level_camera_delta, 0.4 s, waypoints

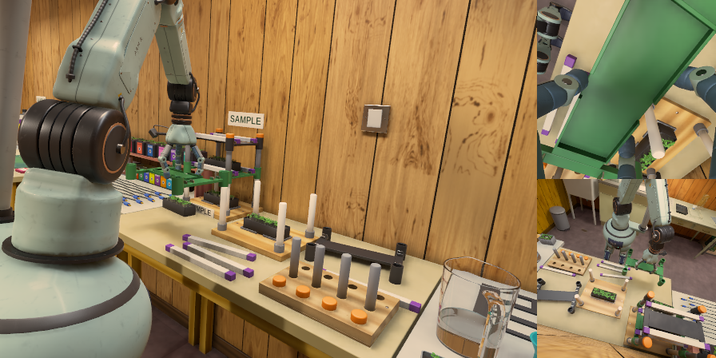R -257 198 1005, 0 100 1, 62 0 78, 83, tips 0 -45 147, 44 26 147, -45 26 146. Base. Camera 401, 1 19 98, 100 -8 0

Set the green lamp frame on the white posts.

R643486469499500500486t500520495i495487499m509484498 B500500500
